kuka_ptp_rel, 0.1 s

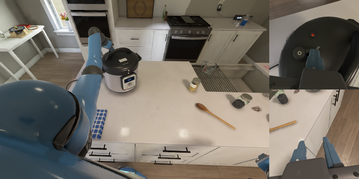R joints 26 -2 137 0 -85 0, 478 -407 1145, 69 -32 -65, -42 -91 0, 40. L joints 40 68 43 24 -81 -39, 719 637 1251, 61 -1 -79, -2 -100 0, 0. Torso joints 791. Base. Head 32 48. Camera 94 39 1715, 57 35 -74, 53 -85 0

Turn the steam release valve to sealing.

R: PTP_REL {A1 0.12, A2 -0.05, A3 0.07, A4 0.11, A5 0.00, A6 -0.06}
L: PTP_REL {A1 0.06, A2 -0.56, A3 2.06, A4 -0.07, A5 -1.35, A6 0.56}
L: GRIP(0.3)
